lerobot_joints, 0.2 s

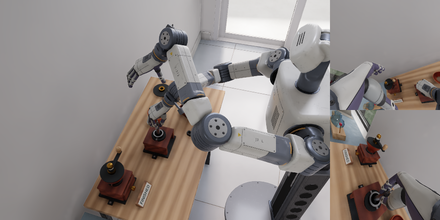R joints 42 32 -45 100 36 -72 24, 604 -127 167, 4 1 -100, 93 37 4, 6, tips 14 35 124, 24 51 125, 5 61 125, -10 43 56, -22 42 51. L joints 111 5 -74 69 70 -98 60, 609 -48 545, 0 0 -100, -100 0 0, 96, tips 15 12 123, 21 -106 124, 4 -106 125, -13 -107 122, -28 -104 102. Torso joints 780. Base. Camera 444 772 1333, 9 -65 -76, -100 -7 -6
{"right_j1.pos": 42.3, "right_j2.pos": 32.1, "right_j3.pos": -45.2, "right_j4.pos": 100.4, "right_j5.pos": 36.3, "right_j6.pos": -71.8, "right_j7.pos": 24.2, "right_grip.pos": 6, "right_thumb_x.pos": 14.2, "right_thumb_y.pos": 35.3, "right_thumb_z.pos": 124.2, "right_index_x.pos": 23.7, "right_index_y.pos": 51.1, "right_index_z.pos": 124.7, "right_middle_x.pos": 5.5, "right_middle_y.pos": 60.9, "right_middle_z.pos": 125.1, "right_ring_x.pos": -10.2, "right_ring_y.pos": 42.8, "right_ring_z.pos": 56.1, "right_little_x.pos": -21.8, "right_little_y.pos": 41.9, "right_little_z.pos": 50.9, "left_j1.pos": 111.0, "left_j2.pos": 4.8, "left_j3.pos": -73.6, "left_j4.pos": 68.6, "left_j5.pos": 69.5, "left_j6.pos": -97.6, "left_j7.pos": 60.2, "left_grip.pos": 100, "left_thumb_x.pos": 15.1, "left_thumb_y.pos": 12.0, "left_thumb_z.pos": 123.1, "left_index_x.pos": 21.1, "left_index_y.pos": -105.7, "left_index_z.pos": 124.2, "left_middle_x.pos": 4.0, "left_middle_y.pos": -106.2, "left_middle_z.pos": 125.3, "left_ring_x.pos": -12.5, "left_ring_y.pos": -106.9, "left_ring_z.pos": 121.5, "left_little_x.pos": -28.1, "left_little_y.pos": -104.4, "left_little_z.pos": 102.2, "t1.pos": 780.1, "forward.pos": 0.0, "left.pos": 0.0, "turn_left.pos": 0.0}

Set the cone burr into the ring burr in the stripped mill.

{"right_j1.pos": 42.4, "right_j2.pos": 32.1, "right_j3.pos": -45.1, "right_j4.pos": 100.5, "right_j5.pos": 36.3, "right_j6.pos": -71.8, "right_j7.pos": 24.3, "right_grip.pos": 0, "right_thumb_x.pos": 13.2, "right_thumb_y.pos": 48.3, "right_thumb_z.pos": 120.2, "right_index_x.pos": 23.7, "right_index_y.pos": 53.1, "right_index_z.pos": 124.7, "right_middle_x.pos": 5.3, "right_middle_y.pos": 49.0, "right_middle_z.pos": 119.4, "right_ring_x.pos": -10.6, "right_ring_y.pos": 42.3, "right_ring_z.pos": 55.6, "right_little_x.pos": -21.5, "right_little_y.pos": 41.8, "right_little_z.pos": 50.9, "left_j1.pos": 111.0, "left_j2.pos": 4.8, "left_j3.pos": -73.6, "left_j4.pos": 68.7, "left_j5.pos": 69.5, "left_j6.pos": -97.6, "left_j7.pos": 60.2, "left_grip.pos": 100, "left_thumb_x.pos": 15.1, "left_thumb_y.pos": 12.0, "left_thumb_z.pos": 123.1, "left_index_x.pos": 21.1, "left_index_y.pos": -105.7, "left_index_z.pos": 124.2, "left_middle_x.pos": 4.0, "left_middle_y.pos": -106.2, "left_middle_z.pos": 125.3, "left_ring_x.pos": -12.5, "left_ring_y.pos": -106.9, "left_ring_z.pos": 121.5, "left_little_x.pos": -28.1, "left_little_y.pos": -104.4, "left_little_z.pos": 102.2, "t1.pos": 780.1, "forward.pos": 0.0, "left.pos": 0.1, "turn_left.pos": 0.0}
